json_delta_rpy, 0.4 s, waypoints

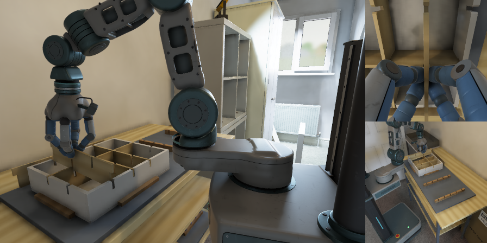R 562 56 985, 10 -1 -100, 88 48 8, 6, tips 0 -12 156, 13 0 156, 0 13 157, -12 0 157. Base. Camera 128 502 1189, 24 -94 -23, -97 -25 -1

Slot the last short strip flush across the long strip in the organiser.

{"arm": {"position": {"x": -1.6, "y": 0.5, "z": -15.1}, "rotation": {"roll": 0.0, "pitch": 0.2, "yaw": 0.0}, "grip": 0.00, "thumb": {"thumb_x": 0.0, "thumb_y": 20.5, "thumb_z": -13.0}, "index": {"index_x": -34.8, "index_y": 1.0, "index_z": -25.7}, "middle": {"middle_x": -1.0, "middle_y": -35.9, "middle_z": -27.8}, "ring": {"ring_x": 35.9, "ring_y": 1.0, "ring_z": -27.9}}, "base": {"forward": 0.3, "left": 0.0, "turn_left": 0.0}}
